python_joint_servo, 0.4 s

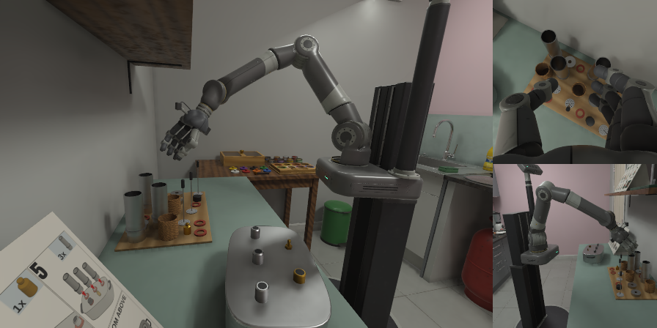R joints 40 31 49 103 -3 30 36, 718 88 253, 47 40 -79, 65 -76 0, 62, tips 0 -44 175, 30 42 178, 0 41 178, -30 41 178. Torso joints 743. Base. Camera 446 896 419, 2 -97 -24, -100 -3 4
arm.servo_j([0.702, 0.543, 0.849, 1.793, -0.059, 0.527, 0.633])
arm.gripper.move(0.062)
arm.move_thumb(0.000, -0.044, 0.175)
arm.move_index(0.030, 0.042, 0.178)
arm.move_middle(0.000, 0.041, 0.178)
arm.move_ring(-0.030, 0.041, 0.178)
torso.move(0.743)
base.move(0.000, 0.000, 0.000)

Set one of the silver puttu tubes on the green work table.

arm.servo_j([0.424, 0.595, 0.685, 1.748, -0.081, 0.404, 0.826])
arm.move_middle(0.000, 0.042, 0.178)
